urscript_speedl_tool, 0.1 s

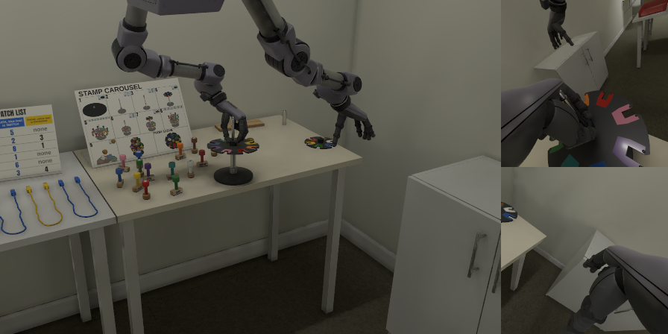R 335 616 1633, 0 100 0, 87 0 50, 96, tips 15 -12 123, 26 105 124, 5 106 125, -16 106 122, -40 102 103. L -54 660 1720, -3 97 -22, -99 1 16, 16, tips 17 -31 125, 22 -60 125, 5 -62 125, -12 -43 57, -28 -40 52. Base. Camera 1608, 0 41 91, 100 -1 0

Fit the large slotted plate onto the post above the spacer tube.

speedl(in_tool([0.000, 0.000, 0.000, 0.00, 0.00, 0.00]), a=5) # right
rq_move(0) # right
set_thumb([0.000, 0.000, 0.000]) # right
set_index([0.000, 0.000, 0.000]) # right
set_middle([0.000, 0.000, 0.000]) # right
set_ring([0.000, 0.000, 0.000]) # right
set_little([0.000, 0.000, 0.000]) # right
speedl(in_tool([-0.004, -0.003, 0.003, 0.00, 0.00, 0.00]), a=5) # left
rq_move(250) # left
set_thumb([0.001, 0.028, 0.007]) # left
set_index([0.000, 0.000, 0.000]) # left
set_middle([0.000, -0.026, 0.008]) # left
set_ring([0.000, 0.000, 0.000]) # left
set_little([0.000, 0.000, 0.000]) # left
set_base([0.000, 0.000, 0.00])
